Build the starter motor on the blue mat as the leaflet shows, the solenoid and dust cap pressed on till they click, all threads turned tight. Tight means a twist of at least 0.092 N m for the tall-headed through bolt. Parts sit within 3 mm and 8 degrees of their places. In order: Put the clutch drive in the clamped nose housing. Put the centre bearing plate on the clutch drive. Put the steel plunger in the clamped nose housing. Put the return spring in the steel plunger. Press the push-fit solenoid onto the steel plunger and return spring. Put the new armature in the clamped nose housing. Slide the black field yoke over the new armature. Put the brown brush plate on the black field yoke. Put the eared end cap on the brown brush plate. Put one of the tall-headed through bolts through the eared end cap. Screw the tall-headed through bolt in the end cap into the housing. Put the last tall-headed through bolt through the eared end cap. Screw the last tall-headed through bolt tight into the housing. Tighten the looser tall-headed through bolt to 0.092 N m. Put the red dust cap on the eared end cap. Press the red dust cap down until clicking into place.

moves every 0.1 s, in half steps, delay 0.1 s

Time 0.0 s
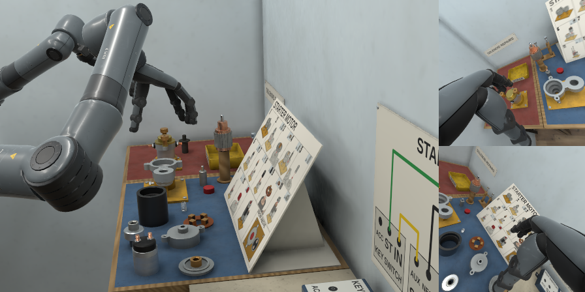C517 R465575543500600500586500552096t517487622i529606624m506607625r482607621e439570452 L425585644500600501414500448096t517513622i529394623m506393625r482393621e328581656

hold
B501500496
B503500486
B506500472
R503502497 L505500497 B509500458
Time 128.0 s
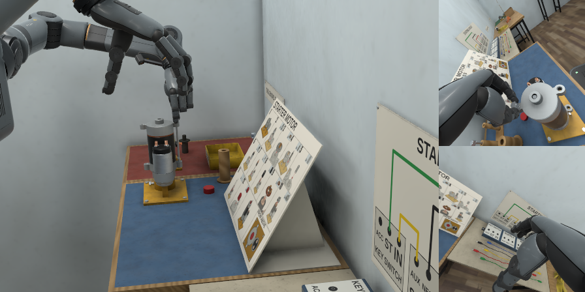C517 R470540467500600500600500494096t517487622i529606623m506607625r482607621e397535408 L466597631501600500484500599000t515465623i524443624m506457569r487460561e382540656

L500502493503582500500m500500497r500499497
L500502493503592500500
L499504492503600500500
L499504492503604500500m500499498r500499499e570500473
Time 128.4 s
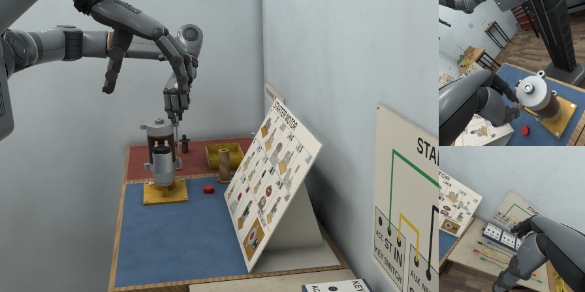C517 R470540467500600500600500494096t517487622i529606623m506607625r482607621e397535408 L466597631501600499547500588000t516466623i524443624m506457566r487459558e398549652

L500504493503600500500e560468477
L501504496503562500500
Lm500499499r500499499
hold
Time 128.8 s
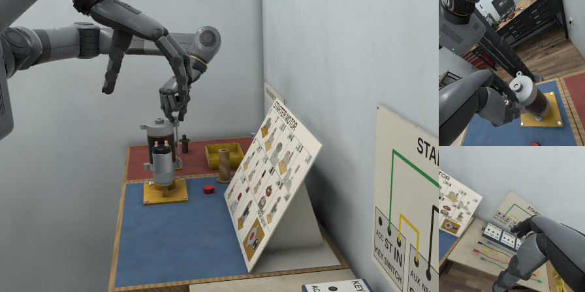C517 R470540467500600500600500494096t517487622i529606623m506607625r482607621e396535407 L465596630500600500587500549000t517466623i524443624m506455564r487458557e406544649

hold
Lt502487496i499511496
R501502498 Lt501496499i500504499e497492500
L502504497501496498500t500501500i500499500
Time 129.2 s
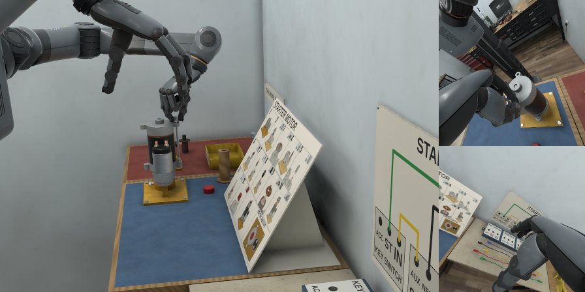C517 R470540467500600500600500494096t517487622i529606623m506607625r482607621e396535407 L465596631500600500587500549001t517466623i524443624m506455563r486457556e406543649

L504504498500488500500t500501500i500499500e499490502
L504504498500466500500t500502500i500498500
L504504498500446500500t500502500i500498500
L503504500500460500500t500503500i500497500
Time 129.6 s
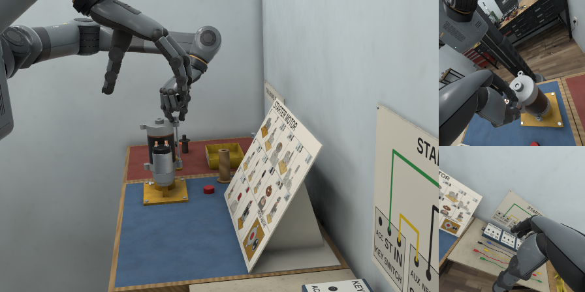C517 R470540467500600500600500494096t517487622i529606623m506607625r482607621e396535407 L466596630500600500577500564004t517468623i525441625m506455563r486457556e403541650

L499504502i500497500
R502500501 Li500496500
hold
Lt500497500i500499501m500501511r500502510
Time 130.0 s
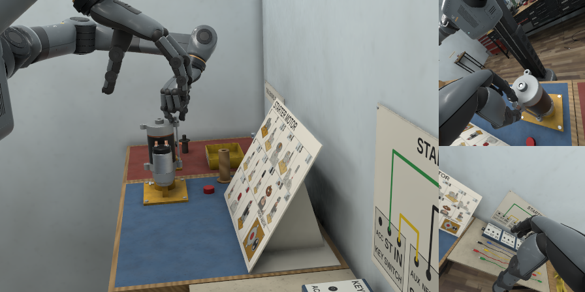C517 R470540467500600500600500494096t517487622i529606623m506607625r482607621e396535407 L466597630500600500569500572007t517470623i525439624m506455563r486457556e402541651

L500502503500502500500t500495500i500501501
L500502503500504500500t500495500
L500502503501506498500t500495500i500503500r500500503
L499502502501512498500t500501500i499504500m500500501
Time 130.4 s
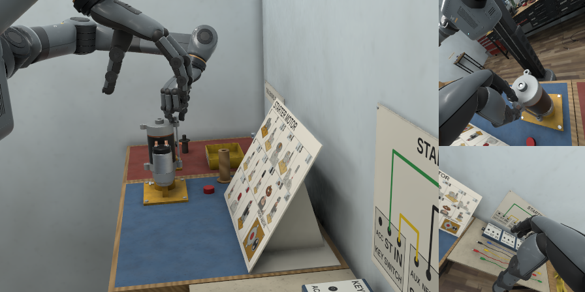C517 R470540467500600500600500494096t517487622i529606623m506607625r482607621e396535407 L466596630500600500571500570002t517466624i525439625m506456574r487459566e403541650

L499502502500528500500t500499500i500501500
L500504500500548500500t501493498i499506498m500500499r500500499
L501504498501572498500t502485495i499511495m500500497r500500497e530490487
R501500498e502502501 L502504497504592498500t502483494i499515493e533462482
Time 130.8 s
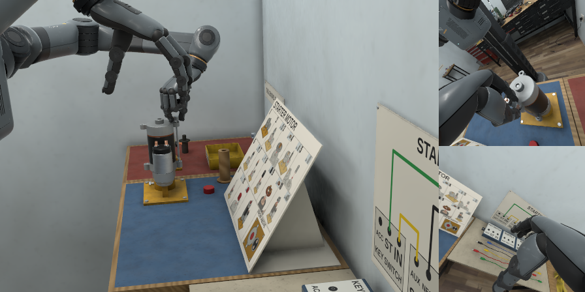C517 R470540467500600500600500494096t517487622i529606623m506607625r482607621e397535408 L466596630500600499591500541000t517465623i525441624m506456573r487459565e407541648

Re498500499 L503502500504602498500i499515494m500500497r500500497e528448483
L503502500501604498500m500500497r500500497e513456490
L503502500501606498500m500500497
L503502500501606498500m500500497r500500497
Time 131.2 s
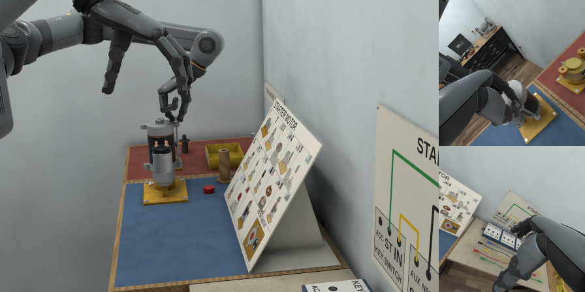C517 R470540467500600500600500494096t517487622i529606623m506607625r482607621e397535407 L465597630500600500597500475000t516463623i525440625m506456570r487459562e410532646

L504502501501606498500t503488496m500500497r500500497
L506502499501606498500
L506500499501606498500i499518493m500500497r500499497
L507500498500606497500
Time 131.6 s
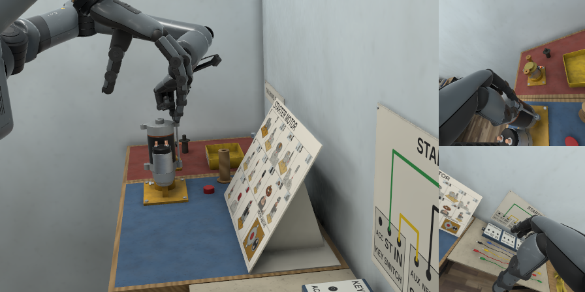C517 R470540467500600500600500494096t517487622i529606623m506607625r482607621e397535408 L465597631499600500550500413000t515462622i525440625m506456567r487459559e403527649

L507500498501606496500
L507498498501606496500t506488496i499517493m500499498r500499499
L506498495500606497500
L506498495500606497500
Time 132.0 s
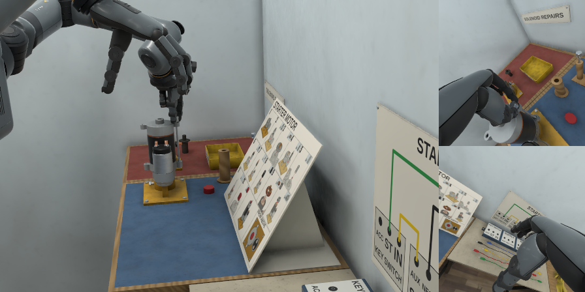C517 R470540467500600500600500494096t517487622i529606623m506607625r482607621e397535407 L464597632499600500465500407000t513462622i525441624m506455564r487458557e385519652

L506498495500608497500
L506498495500604497500e417472491
L508498493500592497500
L506498492500576497500t508486496
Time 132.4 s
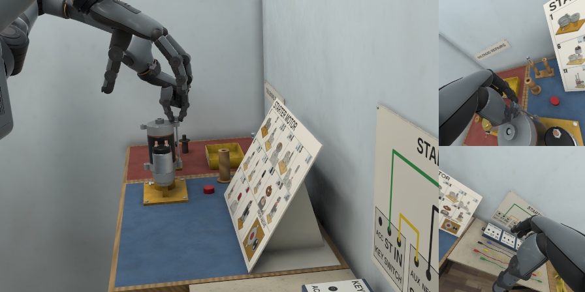C517 R470540467500600500600500494096t517487622i529606623m506607625r482607621e396535407 L465597632499600500414499450000t513463623i524442624m506455563r486458556e368512650

L505498494500566497500
L506496495500546497500
hold
L505498494498504496500t507483494i499513494
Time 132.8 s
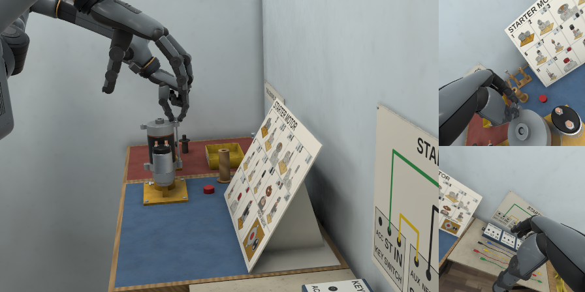C517 R470540467500600500600500494096t517487622i529606623m506607625r482607621e396535407 L465597632499600501401499489000t515466624i524443624m506455563r486458556e365511650

hold
L503498492
Lt506484495i499512496
L504498495500498500500t503493498i500505498
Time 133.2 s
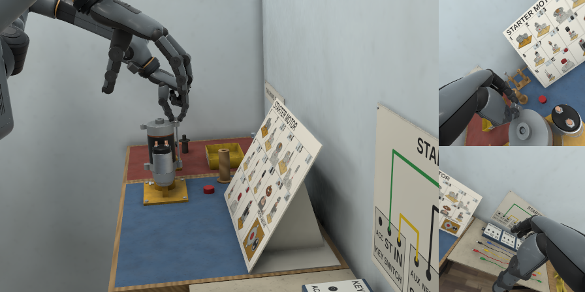C517 R470540467500600500600500494096t517487622i529606623m506607625r482607621e396535407 L465597632500600500401500489000t515466623i524443624m506455563r486458556e364511649

L502498497500496500500t500501500i500500499
L500498497498492499500i500499500
L498498499498486499500t500502500i500498500
R500500500 L497500498499470502500i500498500
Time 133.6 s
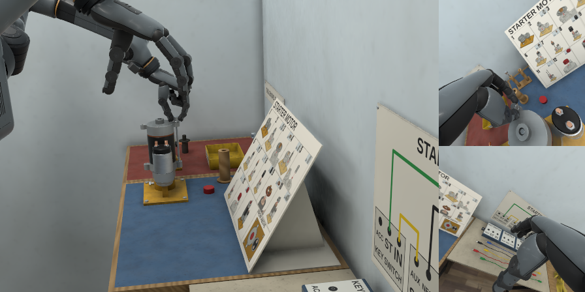C517 R470540467500600500600500494096t517487622i529606623m506607625r482607621e396535407 L465597632500600500401500483003t514468624i525442624m506455563r486458556e364511649

R499500502 L498500496499450502500t500503500i500497500
L500502497499426502500
L500500500499406502500
L501500498500396503500t501501500i500501500
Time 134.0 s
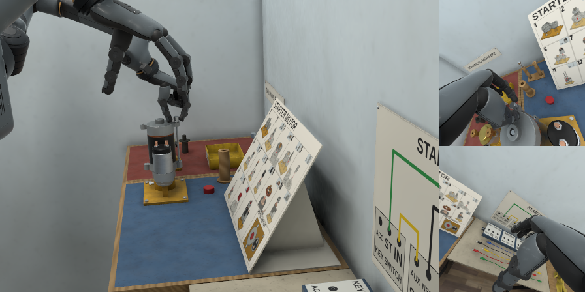C517 R470540467500600500600500494096t517487622i529606623m506607625r482607621e396535407 L465597631500600499424499435007t514470624i525439624m506455563r486458556e372513651

L501500498500394503500t501501500i500501500
L500502497500396503500
L498502496500396503500
L499500494500396503500e591536485
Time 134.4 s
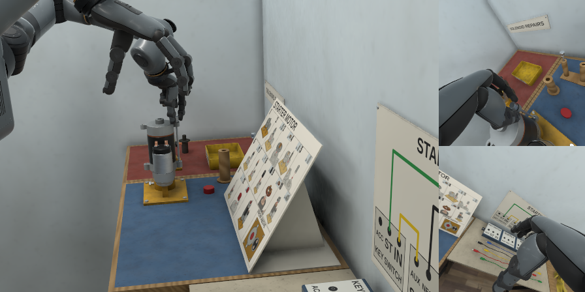C517 R470540467500600500600500494096t517487622i529606623m506607625r482607621e396535407 L465597631501600499493499400007t515471624i525439624m506455563r486458556e392522652

L501502496500398503500
L501500496500428503500
L498500496500470503500i500502499
hold
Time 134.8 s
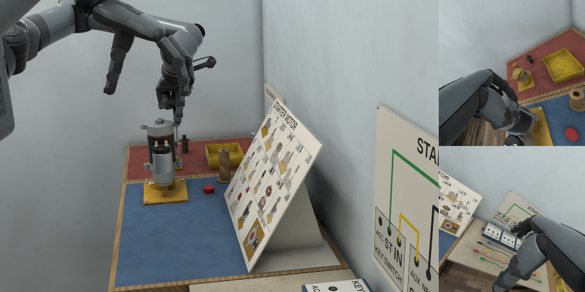C517 R471540467500600500600500494096t517487622i529606623m506607625r482607621e397535407 L465597631500600500545500410008t515471624i525438624m506455563r486458556e403526649

Li500503499
Lt502498500i500498500m500501506r500501505
L497500498t502494500i500498501m500501512r500502510
L494500501498504499500i500498501
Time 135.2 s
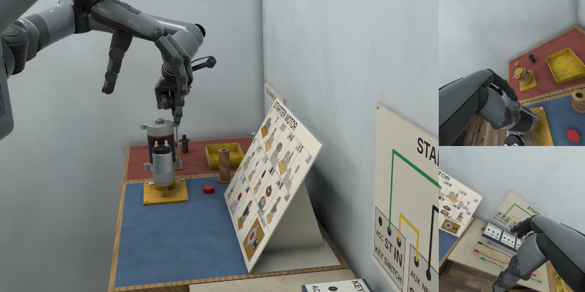C517 R470540467500600500600500494096t517487622i529606623m506607625r482607621e397535408 L465597631500600500545500410006t516469624i525436624m506456569r487459561e403526649

L496500502498508499500t501495500i500498501m500500506
L498498503500510500500t500496500i500499500r500500502
L499498502500524500500t500496500
L499500502500540500500t500499499i500503499
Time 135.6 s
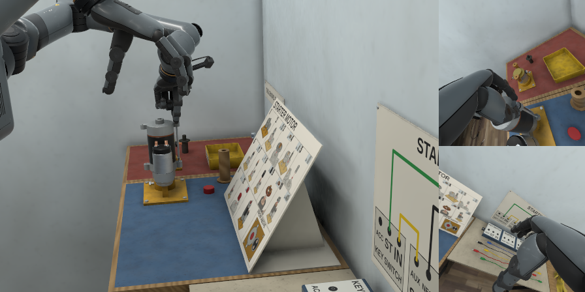C517 R470540467500600500600500494096t517487622i529606623m506607625r482607621e397535407 L464596631500600500535500406003t517465624i525435625m506456575r487460567e400525650

L499500502500536500500t501495498i500508498m500500499r500500499
R498500499 L499500502501522498500t501489496i499513496m500500497r500500497
R500500500 L499500502501510498500t502486495i499514495
Li499513496m500500497r500500497
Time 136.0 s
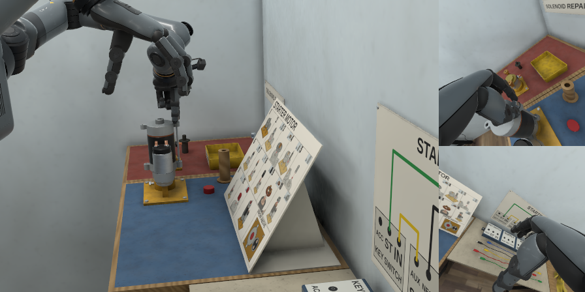C517 R470540467500600500600500494096t517487622i529606623m506607625r482607621e396535407 L464597631500600500516500401000t516464623i525439624m506456573r487460564e397524651

Lt502486495m500500497r500500497
Lm500500497r500500497
Li499513495m500500497r500500497
Lt504486495m500500497r500500497
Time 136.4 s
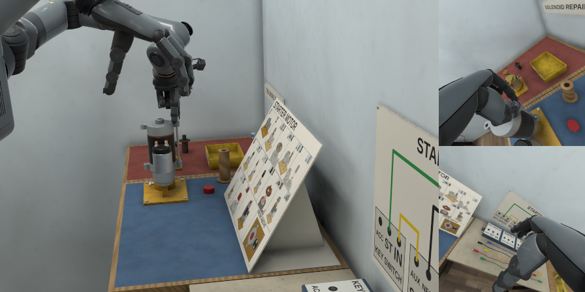C517 R470540467500600500600500494096t517487622i529606623m506607625r482607621e396535407 L464597631500600500516500401000t515463623i525439624m506456569r487460561e397523651

Lm500500497
L497498500t505485495m500500497r500499498
Lm500500497r500499498
hold
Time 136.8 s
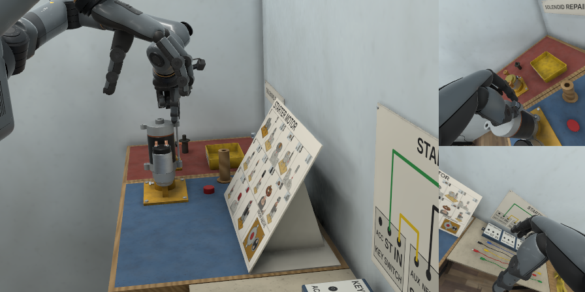C517 R470540467500600500600500494096t517487622i529606623m506607625r482607621e396535407 L464597631500600500516500401000t515463623i525440624m506456565r487459558e397523651

hold
L499498502500498500500t503490497i499508497r500499500
L499496502500496500500t501498499i500502499r500500501
L499496502500490500500t500501500i500499500m500500501
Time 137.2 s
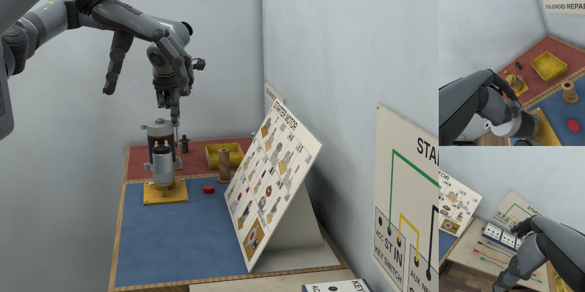C517 R470540467500600500600500494096t517487622i529606623m506607625r482607621e396535407 L464597631500600500518500402000t515464623i525440624m506456564r487458557e397524651

L499498502500482500500t500501500i500498500
L500500500499464502500t500501500i500498500
L501500498499442502500i500498500
L501500498499416502500t500501499i500499500
